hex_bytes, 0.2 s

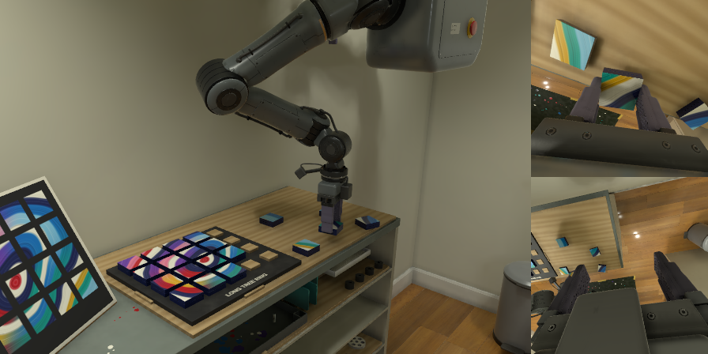R 187 68 1643, 0 100 0, 66 0 75, 94. L 177 511 1198, 0 100 0, 47 0 88, 49. Base. Camera 577, 0 31 95, 100 -1 0

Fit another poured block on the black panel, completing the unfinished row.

8008008008008008000008896EE7867FF80149A92C800800800
